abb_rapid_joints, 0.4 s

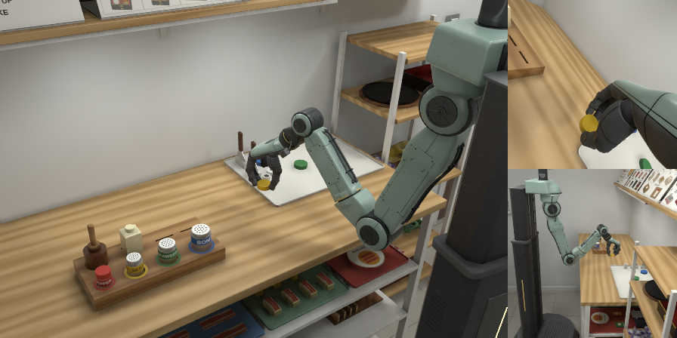R joints -23 12 124 6 -99 -7, 529 229 101, 1 0 -100, 84 54 0, 35, tips 19 26 149, 31 80 150, 8 81 150, -13 52 67. Torso joints 638. Base. Camera -670 796 928, 79 -35 -51, -40 -92 2
MoveAbsJ [-22.6,11.6,124.5,5.8,-99.1,-7.3], vmax, fine, tool0;
g_MoveTo 35.1;
Set_thumb [19.4,26.2,148.6];
Set_index [30.9,80.0,150.0];
Set_middle [7.9,80.9,149.9];
Set_ring [-13.5,52.1,67.4];
Set_torso [637.8];
Set_base [0.0,0.0,0.0];

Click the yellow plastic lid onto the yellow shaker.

MoveAbsJ [-34.4,15.1,122.7,3.6,-100.7,-3.8], vmax, fine, tool0;
g_MoveTo 20.5;
Set_thumb [20.2,41.8,145.0];
Set_index [30.0,72.7,148.4];
Set_middle [7.7,73.5,147.5];
Set_ring [-13.5,52.2,67.5];
